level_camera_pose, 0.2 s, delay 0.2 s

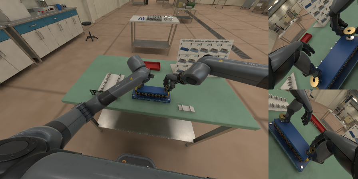R 217 431 395, -1 100 3, -20 -3 98, 24, tips 17 25 123, 25 65 125, 6 65 124, -14 60 121. L 73 440 460, 0 100 1, -48 1 -88, 66, tips 20 -5 124, 27 -87 125, 6 -88 125, -16 -88 121. Base. Camera 543, 0 75 66, 100 0 0
R554608349499600503480497598024t500500500i500500500m500500500r500500500 L518610365500600501452501412066t500500500i500500500m500500500r500500500 B500500500

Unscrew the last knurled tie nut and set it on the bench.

R554608349500600503480497598008t502513497i499491498m500496499 L510610368501600501452501412064t497498499
